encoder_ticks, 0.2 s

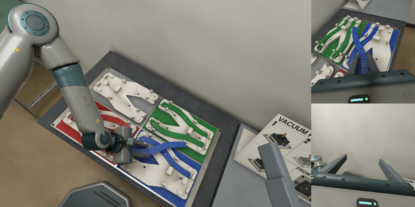R joints 70 60 8 138 -94 86 52, 457 -305 569, 87 50 -7, 47 -85 -24, 128. L joints 107 13 -128 136 25 -49 -82, 461 -76 55, 36 -54 -76, -84 -54 -1, 30. Torso joints 721. Base. Camera 290 -113 803, 46 14 -88, 49 -86 13
2842,2726,2140,3620,979,3028,2637,128,3265,2197,590,3597,2328,1496,1113,30,721,0,0,2048

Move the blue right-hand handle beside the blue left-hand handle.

2841,2726,2140,3620,979,3028,2637,128,3287,2168,558,3578,2283,1680,997,0,721,0,0,2048
